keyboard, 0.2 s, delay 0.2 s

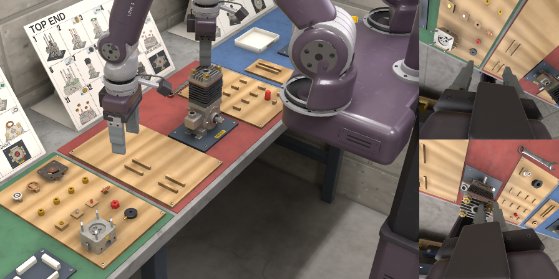R 2 709 1303, 0 100 0, 1 0 100, 19. L -166 737 998, 0 100 0, 26 0 97, 68. Base. Camera 1771, 1 59 80, 100 -2 0

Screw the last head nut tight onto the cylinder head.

R> q25
